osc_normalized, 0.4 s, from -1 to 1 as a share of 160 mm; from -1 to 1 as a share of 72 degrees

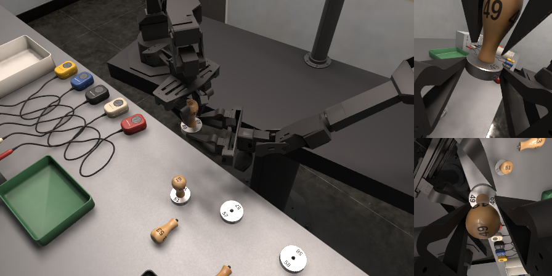R 374 -117 214, 1 1 -100, 98 -18 1, 37. L 372 -112 173, 35 -94 -2, -94 -35 0, 49. Camera 796 194 756, -54 -35 -76, -53 85 -1

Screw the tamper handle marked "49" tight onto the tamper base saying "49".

[-0.009, -0.010, -0.006, -0.009, -0.009, 0.704, -0.13, 0.000, 0.000, 0.000, 0.000, 0.000, 0.000, -0.16]
